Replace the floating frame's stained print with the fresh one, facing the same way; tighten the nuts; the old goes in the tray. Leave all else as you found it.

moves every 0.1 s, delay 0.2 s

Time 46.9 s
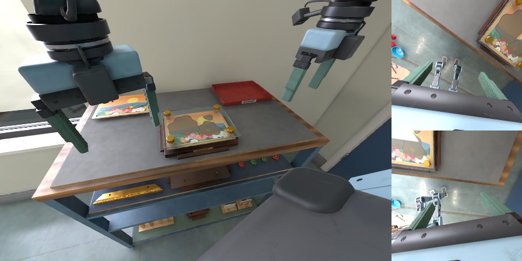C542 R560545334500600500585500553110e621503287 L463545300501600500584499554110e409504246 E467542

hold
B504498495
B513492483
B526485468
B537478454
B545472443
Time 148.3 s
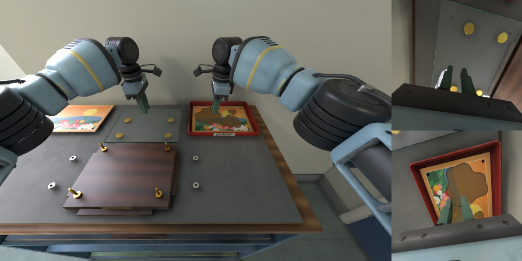C544 R514587369490599500501500600020e557539302 L446587371510600500500500400020e414542300 E500544

B500524500
B500526500
B500528500
L499500500 B500530500
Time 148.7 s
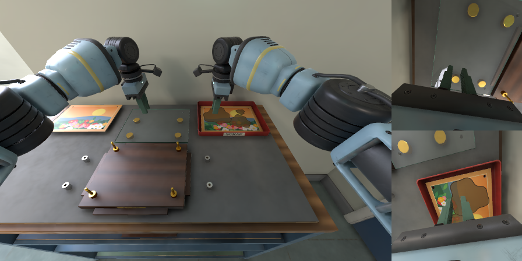C544 R514587369490599500501500600020e557539302 L446587371510600500500500400020e415542300 E500544

B499532500
B499533500
B499535500
B500536500
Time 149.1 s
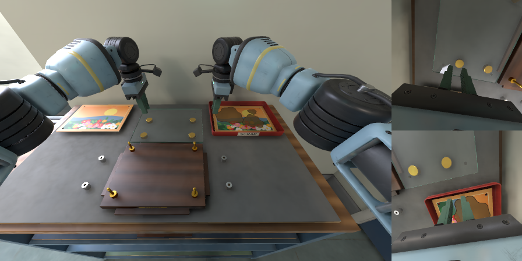C544 R514587369490599500501500600020e558539302 L446587371510600500500500400020e415542300 E500544

B500537500
B500538500
B499538500
B499538500
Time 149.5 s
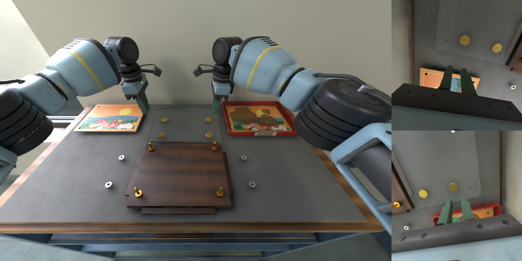C544 R514587369490599500501500600020e558539302 L446587371510600500500500400020e416542300 E500544

B499539500
B500539500
B500539500
B499538500
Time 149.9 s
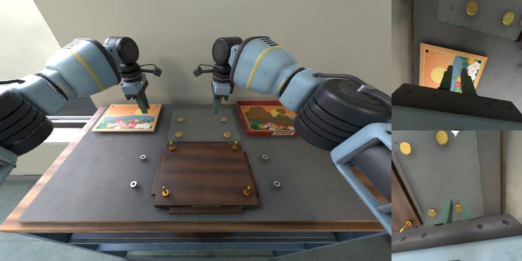C544 R514587369490599500501500600020e558539302 L446587371510600500500500400020e416542300 E500544

B499538500
B500537500
B500536500
B499534500
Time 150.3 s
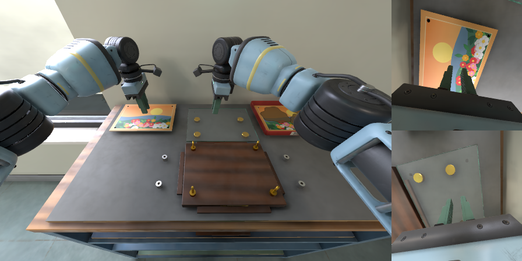C544 R514587369490599500501500600020e558539302 L446587372510600500500500400020e416542300 E500544

B499532500
B500531500
B500530500
B500528500
